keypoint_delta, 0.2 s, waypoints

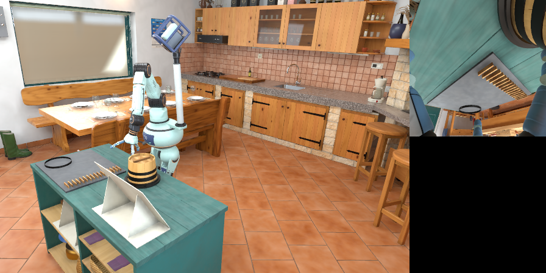R -503 785 1790, -30 95 -6, -44 -20 -88, 142, tips 0 -109 127, 95 55 129, -96 55 128. Base. Camera 897, 1 34 94, 100 -3 0

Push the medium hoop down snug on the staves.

R499515500500500500500499500t500500500i500500500m500500500
